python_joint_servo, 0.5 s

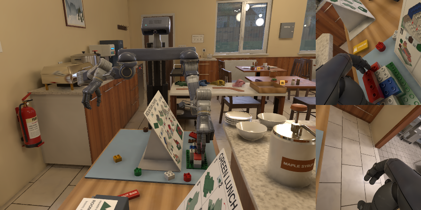R joints 94 83 -69 128 61 -100 69, 358 -397 219, 0 0 -100, 72 -69 0, 42, tips 14 18 124, 23 75 125, 6 75 125, -10 40 66, -21 39 60. L joints 0 49 -10 66 10 -77 -2, 664 121 90, 0 0 -100, -98 22 0, 78, tips 15 0 125, 24 -94 125, 7 -93 125, -10 -41 59, -22 -41 53. Torso joints 548. Base. Camera 1507 -141 548, -95 8 -29, 10 99 -3
right.servo_j([1.633, 1.444, -1.209, 2.239, 1.058, -1.743, 1.200])
right.gripper.move(0.042)
right.move_thumb(0.014, 0.018, 0.124)
right.move_index(0.023, 0.075, 0.125)
right.move_middle(0.006, 0.075, 0.125)
right.move_ring(-0.010, 0.040, 0.066)
right.move_little(-0.021, 0.039, 0.060)
left.servo_j([-0.006, 0.857, -0.173, 1.148, 0.171, -1.347, -0.040])
left.gripper.move(0.078)
left.move_thumb(0.015, 0.000, 0.125)
left.move_index(0.024, -0.094, 0.125)
left.move_middle(0.007, -0.093, 0.125)
left.move_ring(-0.010, -0.041, 0.059)
left.move_little(-0.022, -0.041, 0.053)
torso.move(0.548)
base.move(0.000, 0.000, 0.000)

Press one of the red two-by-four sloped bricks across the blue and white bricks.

right.gripper.move(0.043)
right.move_thumb(0.014, 0.019, 0.124)
right.move_index(0.023, 0.076, 0.125)
left.servo_j([-0.013, 0.899, -0.170, 1.173, 0.149, -1.414, 0.004])
left.gripper.move(0.069)
left.move_thumb(0.015, -0.007, 0.125)
left.move_index(0.024, -0.086, 0.125)
left.move_middle(0.007, -0.085, 0.125)
left.move_ring(-0.010, -0.041, 0.066)
left.move_little(-0.021, -0.039, 0.060)
